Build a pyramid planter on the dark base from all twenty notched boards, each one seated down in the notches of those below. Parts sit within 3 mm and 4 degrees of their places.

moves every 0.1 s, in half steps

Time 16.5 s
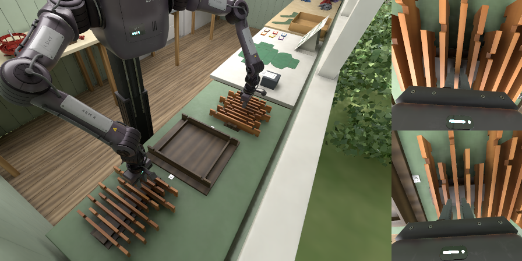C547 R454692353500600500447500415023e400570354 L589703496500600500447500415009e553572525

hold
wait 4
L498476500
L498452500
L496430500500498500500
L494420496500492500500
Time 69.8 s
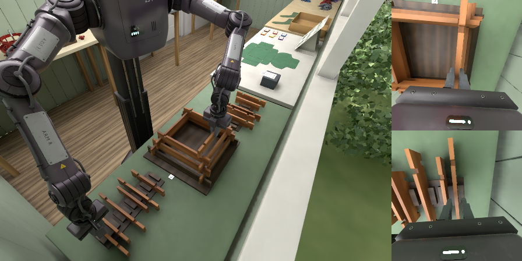C547 R424692307500600500447500415023e394571355 L530664401500600500584500446009e547570469

hold
hold
hold
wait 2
R500496506 L502498506
hold
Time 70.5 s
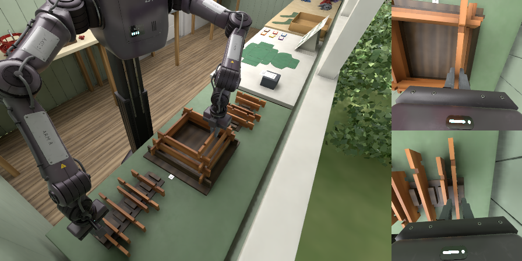C547 R424692307500600500447500415023e394570355 L531664401500600500585500447009e547570469

hold
hold
R500514504 L498504504
R500530504 L498510504
R498538506 L500514504
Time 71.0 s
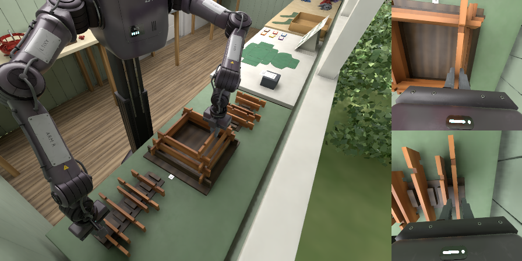C547 R424696307500600500447500415023e396573355 L530665402500600500585500447009e547570469

R500536504 L502516502
R500528504 L500516504
R500516504500502500478 L498514504
R500506504 L500514504
L500514504
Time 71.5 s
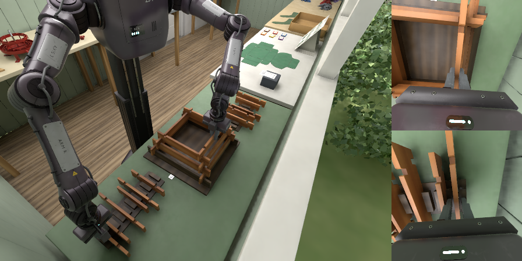C547 R424703308500600500446500416023e400579357 L531670402500600500585500447009e546573469

L500512504
L500508504
L500504504
hold
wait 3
L500502504500500500513
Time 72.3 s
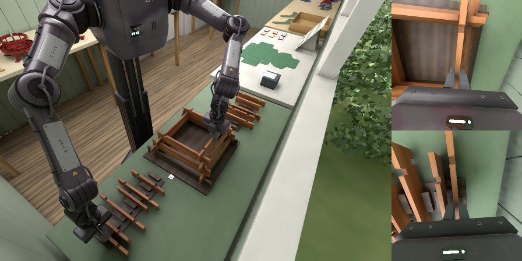C547 R424703308500600500446500416009e400579357 L531672402500600500585500447009e545574468

hold
hold
hold
hold
hold
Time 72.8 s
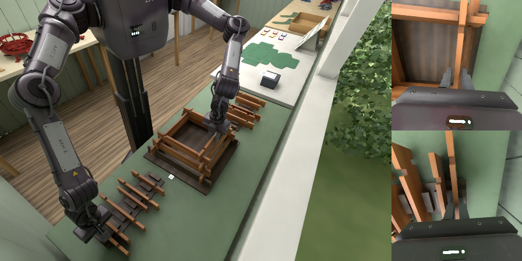C547 R424703307500600500446500416009e400579357 L531672402500600500585500447022e545574468

R498486504 L498486504
R498464504 L500466504
R500440504 L502452506500506500500
R500420508500504500500 L504448512500516500500
R505424518500514500500 L511458524500526500500
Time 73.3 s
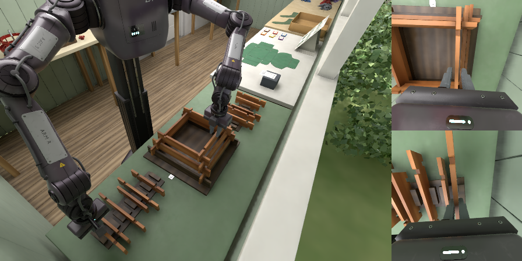C547 R424689308501600499444500417009e393570355 L531662403500600500580500440022e548569470

R513444531500526500500 L520472537500532500500
R524460551500534502500 L528484551500534500500
R535464569500536502500 L536490559500534500500
R543462580502534500500 L543496570500536502500e522482553
R546462588502532500500 L547502580500536502500e523478565
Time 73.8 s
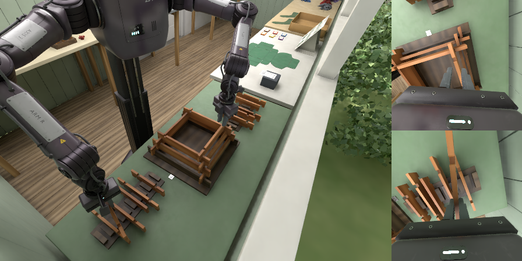C547 R433678325500600500421500438009e383563356 L541659418500600500556500417022e554564484

R546464592500532500500 L549506584500534500500
R546468592500530500500e504492498 L550510588500534500500
R546468592500526500500 L552512590500534500500
R548470594500526500500 L552516590500532500500
R548472594502526500500 L552520588500530500500
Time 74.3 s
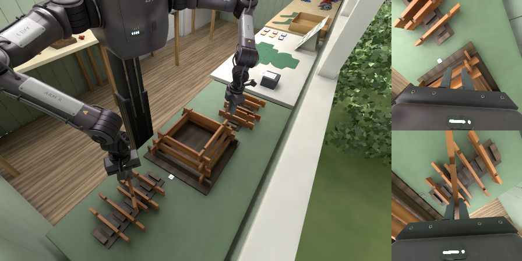C547 R446670350500600499408500462009e382562356 L555663442500600500527500404022e558561506

R546474594502524500500 L552522588500530500500
R546476592500524500500 L552524586500530500500
R548476592500524500500e558508492 L552526586500532500500
R548476594500524500500e566506491 L552528586500532500500
R548476594500524500500e572510495 L549532584500532498500
